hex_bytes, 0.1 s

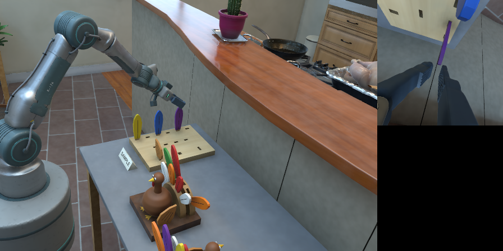R 22 738 1425, 67 64 37, -49 0 87, 18. Base. Camera 912, 4 52 86, 100 -9 0

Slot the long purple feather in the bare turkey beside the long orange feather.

85D7FE84C7F680F7FECD9800800800
